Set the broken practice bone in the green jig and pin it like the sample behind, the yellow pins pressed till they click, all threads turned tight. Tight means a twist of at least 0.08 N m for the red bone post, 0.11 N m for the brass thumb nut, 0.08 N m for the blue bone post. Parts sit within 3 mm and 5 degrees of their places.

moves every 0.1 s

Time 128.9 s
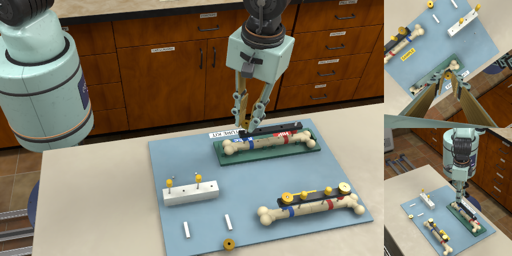C546 R539663414498600500417499556024e469491451

hold
hold
hold
R500501500
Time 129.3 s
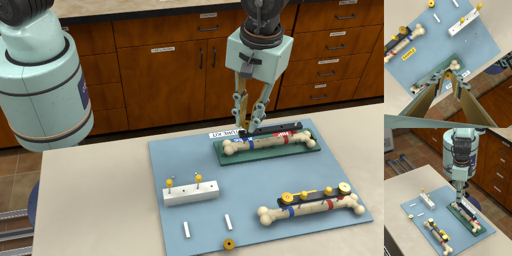C546 R539663414500600500417500556024e469491451

R500502500
R500502500
R500503500
R500505500
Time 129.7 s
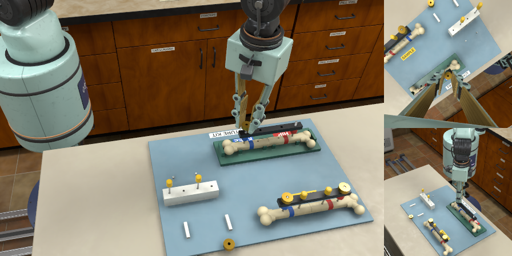C546 R539664414500600500417500556024e470491451

R500506500
R500505500
R500505500
R500505500
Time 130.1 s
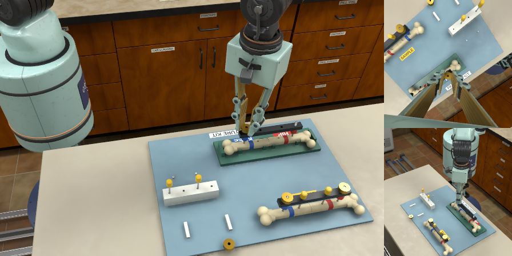C546 R539666414500600500417500556023e471492450

hold
R500500500
hold
hold
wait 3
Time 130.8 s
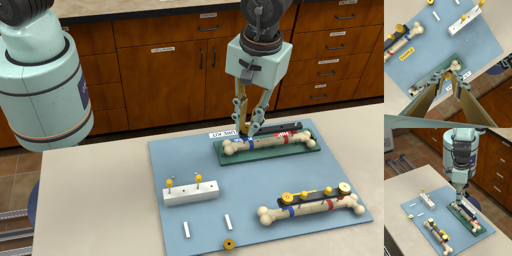C546 R539667414500600500417500556023e471493450

R500500500500516500500
R500500500500533500500
R500500500500540500500
R500500500500540500500
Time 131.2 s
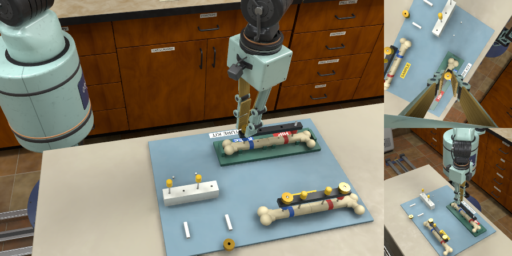C546 R539667414500600500445500583023e471493450

R500500500500541499500
R500500500500540499500
R500500500500540500500
R500500500500541500500
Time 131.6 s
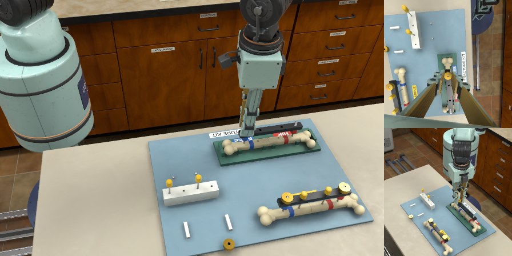C546 R539667414500600500510500600023e471493450

R500500500500541500500
R500500500500540499500
R500500500500540500500
R500500500500540500500
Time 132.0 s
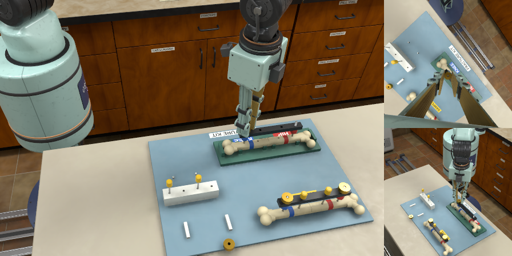C546 R539667414500600500559500581023e471493450

R500500500500541500500
R500500500500541500500
R500500500500540500500
R500500500499540500500
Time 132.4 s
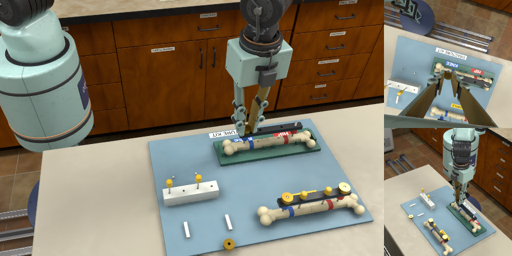C546 R539667414500600500597500525023e471493450

R500500500499541500500
R500499500500541500500
R500499499500540500500
R500500499500540500500
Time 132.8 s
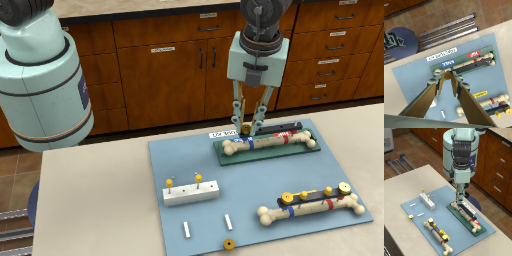C546 R539667414500600500594500465023e471493450

R500500500500541500500
R500500500499541500500
R500499500499540500500
R500499500499540500500
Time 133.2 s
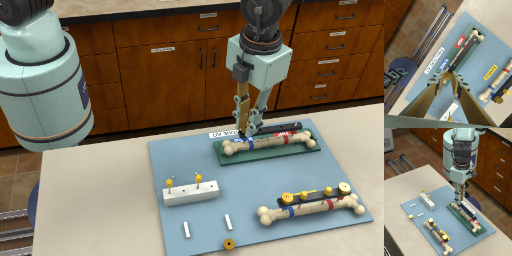C546 R539667414500600500563500422023e471493450

R500500500500540499500
R500500500500541499500
R500499500500541500500
R500499500500541500500
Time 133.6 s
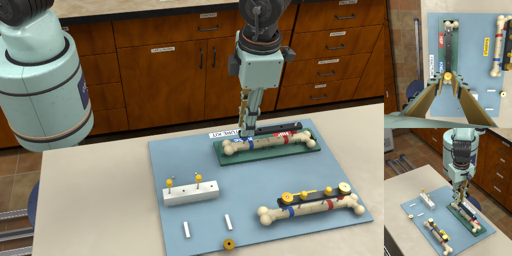C546 R539667414500600500507500400023e471492450

R500500500500533500510
R500500500500518500500
hold
hold
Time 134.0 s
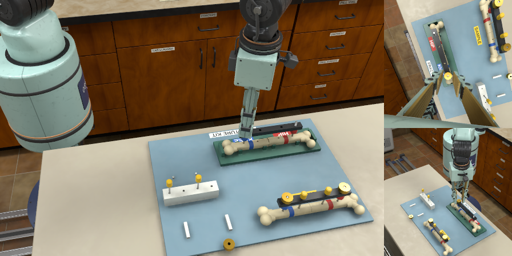C546 R539667414500600500476500403033e471492450

hold
hold
R500500500500492500500
R500500500500476500500
R500500500500463500500
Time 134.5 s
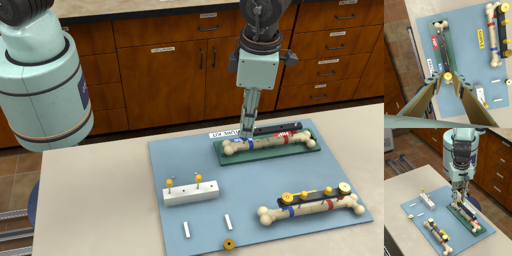C546 R539667414500600500485500401033e471492450

R500500500500459500500
R500500500500459500500
R500500500500459500500
R500500500500458500500
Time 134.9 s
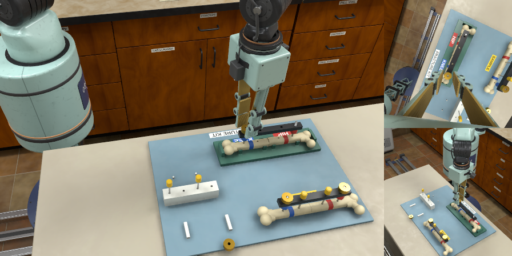C546 R539667414500600500544500410033e471492450

R500500500500459500500
R500500500500459500500
R500500500500459500500
R500500500500459500500
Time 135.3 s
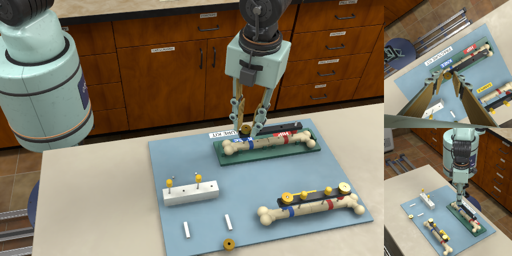C546 R539667414500600500588500453033e471492450

R500500500500459500500
R500500500500459500500
R500500500500459500500
R500500500500459500500
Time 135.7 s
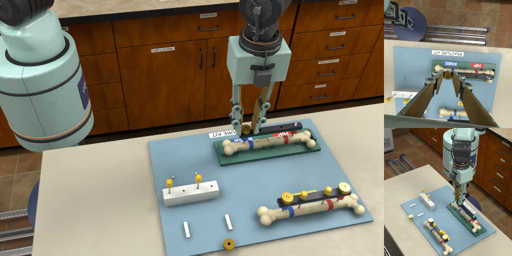C546 R539667414500600500599500513033e471492450

R500500500500459500500
R500500500500459500500
R500500500500459500500
R500500500499459500500
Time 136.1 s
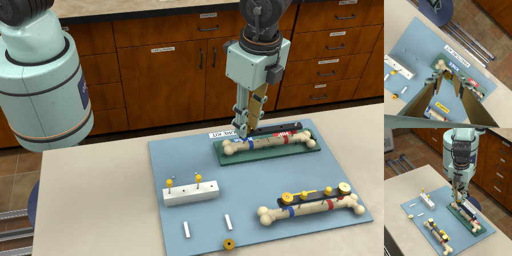C546 R539667414500600500573500568033e471493450

R500500500499459500500
R500500500500459500500
R500500499500459500500
R500500500500459500500
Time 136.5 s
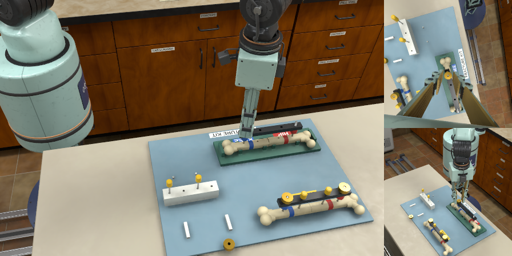C546 R539667414500600500513500599033e471492450

R500500501500459500500
R500500500500459500500
R500500500500459500500
R500500500500460500500
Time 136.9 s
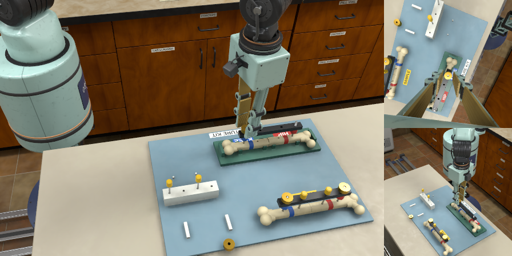C546 R539667414500600500453500588033e471492450

R500500500500459500500
R500500500500459500500
R500500500500459500500
R500500500500459500500
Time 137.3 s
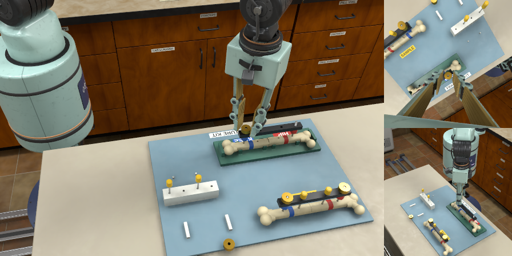C546 R539667414500600500411500545033e471493450

R500500500500459500500
R500500500500459500500
R500500500500459500500
R500500500500459500500
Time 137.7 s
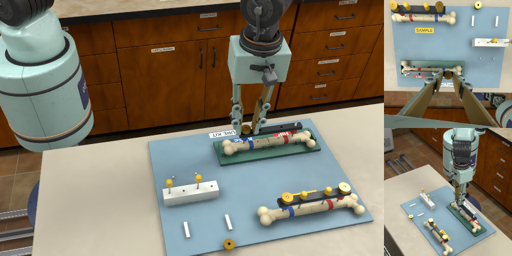C546 R539667414500600500400500492033e471493450

R500500500500459500500
R500500500500459500500
R500500500500461500500
R499500500500474500500
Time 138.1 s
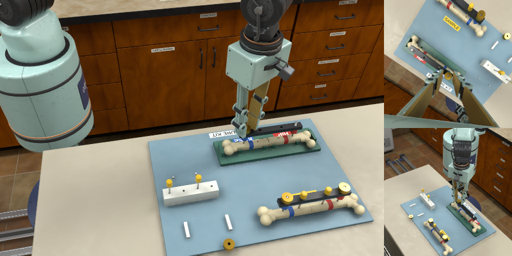C546 R539667414500600500423500436033e471493450

hold
R500500500
R501500500500501500484
hold
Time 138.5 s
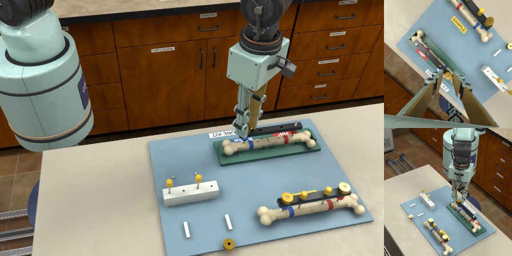C546 R539667414500600500434500425033e471493450

R500500500500500500500
hold
hold
hold
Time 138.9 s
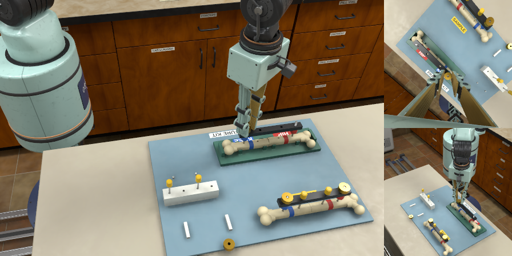C546 R539667414500600500434500425025e471493450

R500500500500517500490
R500500500500534500500
R500500500500541500500
R500500500500541500500
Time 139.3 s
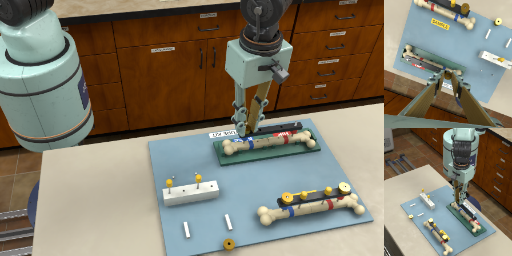C546 R539667414500600500407500464025e471493450

R500500500500541500500
R500500500500541500500
R500500500500541500500
R500500500500542500500
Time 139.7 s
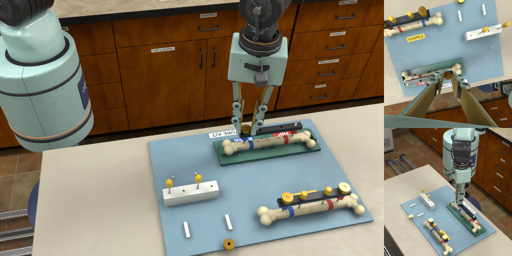C546 R539667414500600500403500525025e471492450

R500500500500542500500
R500500500500541500500
R501500500500540500500
R501500500500541501500
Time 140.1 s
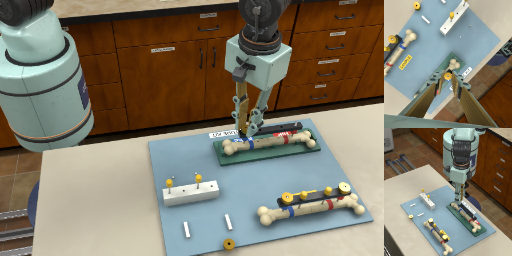C546 R539667414500600500435500576025e471492450

R500500500500541501500
R500501500500541500500
R500501500500541499500
R500500500500541500500
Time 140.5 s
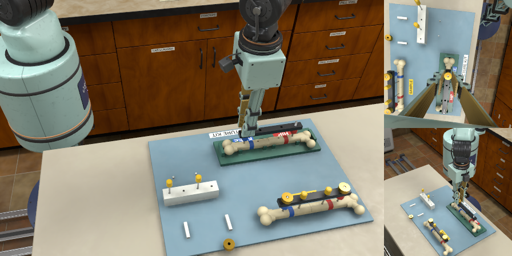C546 R539667414500600500492500600025e471493450

R500500500500541500500
R500500500500541500500
R500500500500541500500
R500500500500541500500
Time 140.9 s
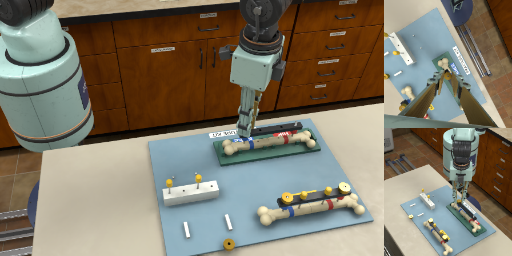C546 R539667414500600500544500590025e471493450

R500500500500542500500
R500500500500541500500
R500501500500541500500
R500501500500541500500
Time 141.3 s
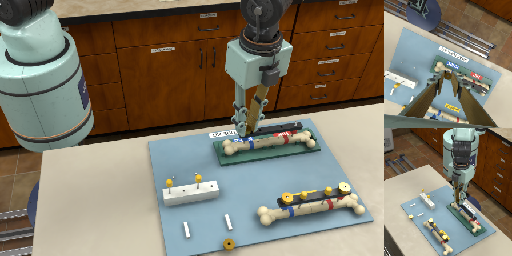C546 R539667414500600500592500540025e471493450

R500500500500541500500
R500501499500541500500
R500501499500541500500
R499501500499541500500
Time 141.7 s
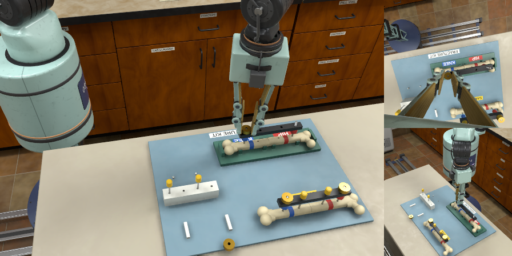C546 R540667414500600501598500480025e471493450

R499501500499541500500
R499501500500541500500
R500501499500541500500
R500501500500541500500
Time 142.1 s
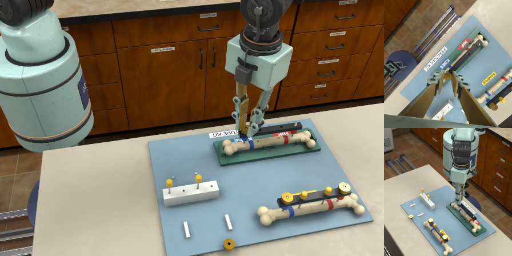C546 R539667414500600500574500432025e471493450

R499501500500542500500
R499501500500541500500
R499501500500541500500
R500501500500541500500
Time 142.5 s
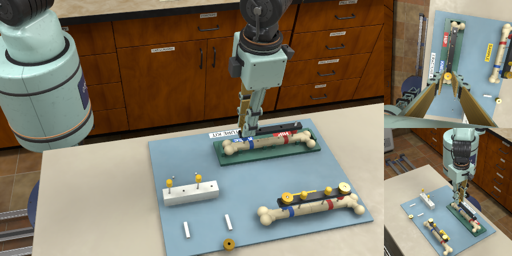C546 R539667414500600500513500401025e471493450

R500501500500541500500
R500501500500532500510
R500501500500516500508
hold
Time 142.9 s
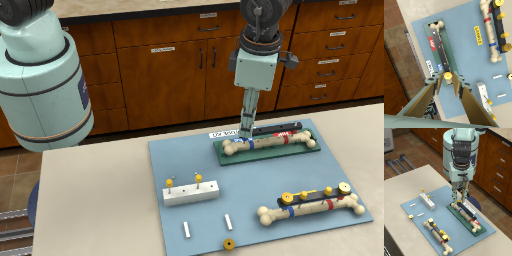C546 R539667414500600500475500403033e471493450

hold
R500500500500490500500
R500500500500474500500
R500500500500462500500
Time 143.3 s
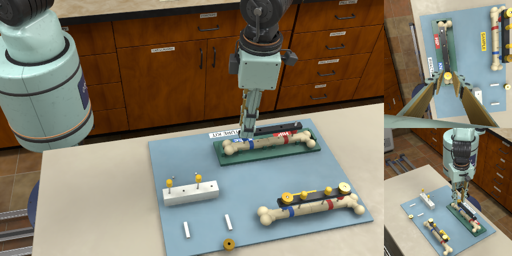C546 R539667414500600500500500400033e471493450

R500500500500459500500
R500500500500459500500
R500500500500459500500
R500500500500458500500
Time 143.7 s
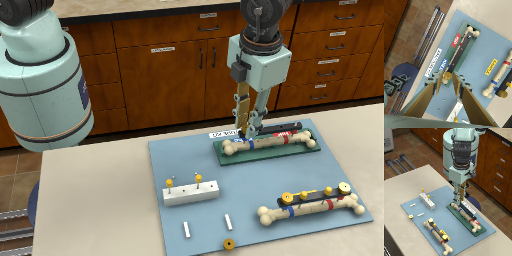C546 R539667414500600500559500419033e472493450

R500500500500459500500
R500500500500459500500
R500500500500459500500
R500500500500459500500
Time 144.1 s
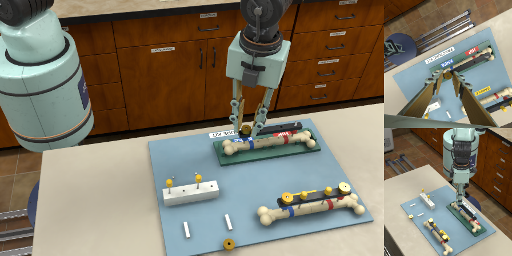C546 R539667414500600500595500468033e471493450

R500500500500459500500
R500500500500459500500
R500500500500459500500
R500500500500459500500
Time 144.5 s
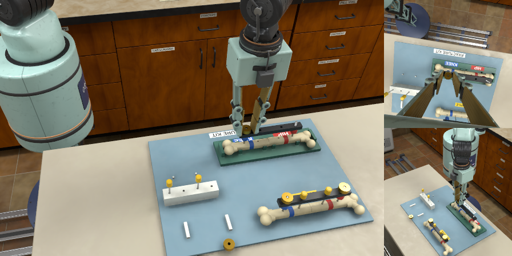C546 R539667414500600500598500522033e471493450

R500500500500459500500
R500500500500459500500
R500500500500459500500
R500500500500459500500
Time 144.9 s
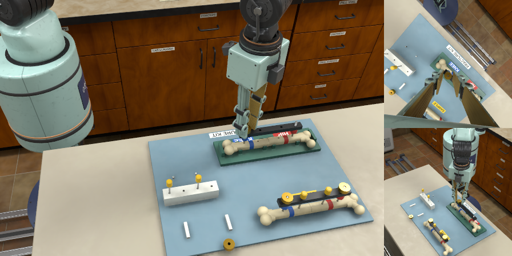C546 R539667414500600500561500579033e471493450

R500500500500459500500
R500500500500459500500
R500500500500459500500
R500500500500459500500
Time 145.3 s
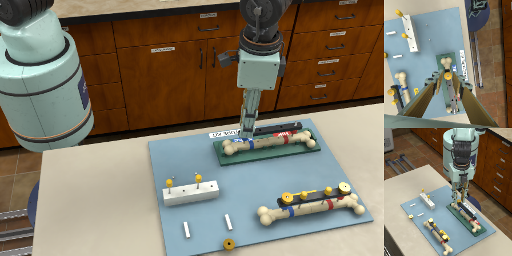C546 R539667414500600500511500599033e471493450

R500500500500459500500
R500500500500459500500
R500500500500459500500
R500500500500459500500
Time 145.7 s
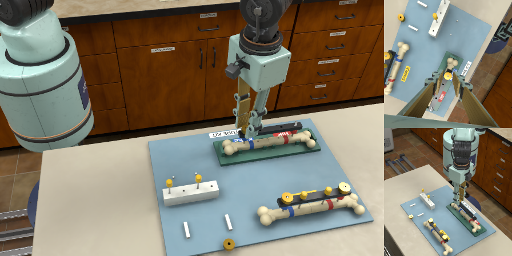C546 R539667414500600500445500584033e471493450

R500500500500459500500
R500500500500459500500
R500500500500459500500
R500500500500459500500
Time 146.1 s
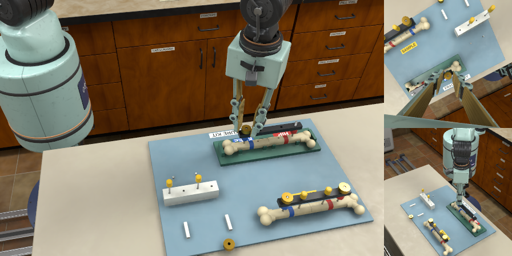C546 R539667414500600500410500543033e471493450

R500500500500459500500
R500500500500459500500
R500500500500459500500
R500500500500459500500
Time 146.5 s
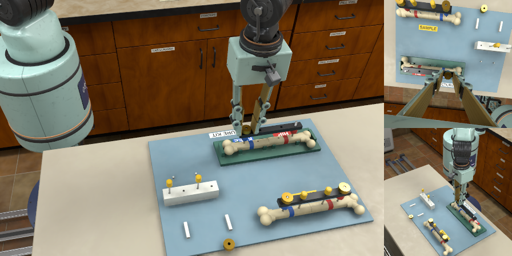C546 R539667414500600500401500483033e471493450

R500500500500459500500
R500500500500459500500
R500500500500462500500
R500500500500476500500
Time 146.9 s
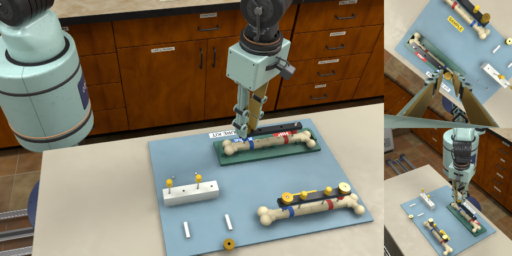C546 R539667414500600500428500430033e472493450

hold
hold
R499500500500501500484
hold
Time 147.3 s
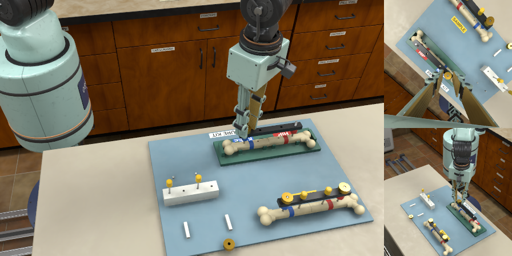C546 R539667414500600500434500425033e471493450

R500500500
hold
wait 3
R500500500500500500490
hold
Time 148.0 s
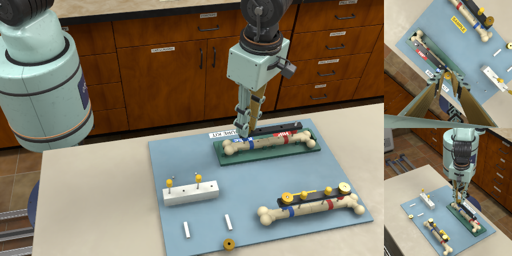C546 R539667414499600500434499425025e472493450

hold
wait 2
R500500500500517499500
R500500500500534499500
R500500500500541500500
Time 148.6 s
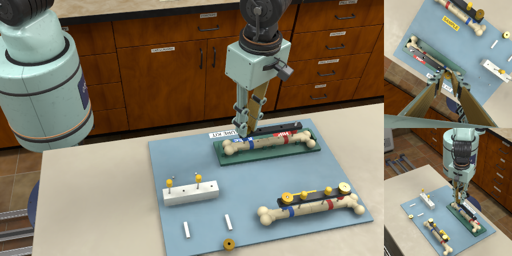C546 R539667414500600500417500444024e471493450

R500500499500541500500
R500500499500541500500
R500500500500541499500
R500501500500541500500
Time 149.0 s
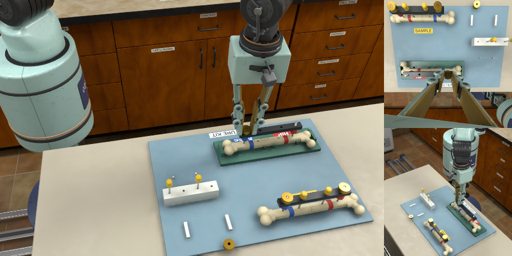C546 R539667414500600500400500502024e471493450

R500501500500541500500
R500501500500541500500
R500501500500541500500
R500501500499541500500
